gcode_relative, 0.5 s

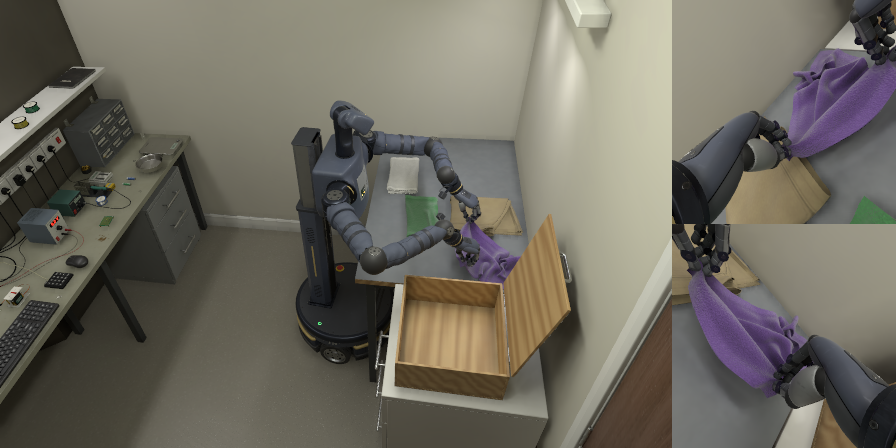R 583 -198 81, 4 0 -100, 92 40 4, 1, tips 16 34 124, 21 49 125, 4 50 124, -12 47 122, -28 49 109. L 563 26 94, 4 0 -100, -98 18 -4, 0, tips 16 -51 123, 22 -65 125, 3 -65 124, -13 -61 122, -27 -63 109. Base. Camera 547 -1621 1517, -24 70 -67, 96 27 -7

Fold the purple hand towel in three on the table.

T1 G91 G1 X7.0 Y-21.1 Z52.2 A0.1 B-2.3 C0.5 S0.0
T2 G91 G1 X7.1 Y-17.5 Z36.7 A0.7 B-2.3 C-3.1 S0.0
